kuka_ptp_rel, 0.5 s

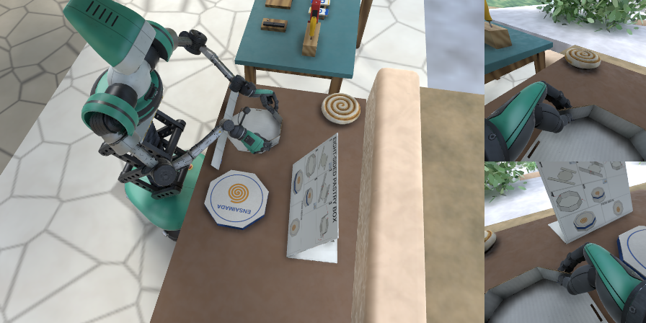R joints 38 12 -52 92 -12 -70 113, 593 30 47, 45 50 -74, 74 -67 0, 0, tips 15 38 123, 23 53 124, 7 51 124, -10 43 56, -22 41 51. L joints 31 52 -45 109 5 -57 122, 582 224 42, 52 -44 -73, -65 -76 0, 0, tips 15 -39 123, 23 -53 124, 5 -52 124, -10 -42 56, -22 -42 51. Torso joints 238. Base. Camera 764 -890 1405, -16 50 -85, 97 24 -5

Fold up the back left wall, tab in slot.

R: PTP_REL {A1 -1.06, A2 -0.21, A3 -0.68, A4 0.21, A5 -3.57, A6 0.17, A7 2.16}
L: PTP_REL {A1 -1.54, A2 -0.56, A3 0.31, A4 0.33, A5 -3.82, A6 -0.02, A7 2.49}
